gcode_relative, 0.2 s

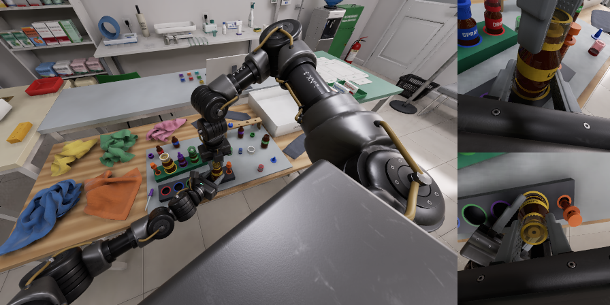R 432 -212 112, 0 1 -100, -22 -98 -1, 33. L 428 -208 52, 37 -87 -32, -92 -39 0, 46. Base. Head -36 51. Camera 112 -45 635, 51 -37 -78, -59 -81 0

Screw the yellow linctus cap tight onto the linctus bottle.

T1 G91 G1 X-0.8 Y0.0 Z-0.1 A-0.1 B0.2 C-7.4 S22.8
T2 G91 G1 X0.0 Y0.0 Z0.0 A0.0 B0.0 C0.0 S34.6
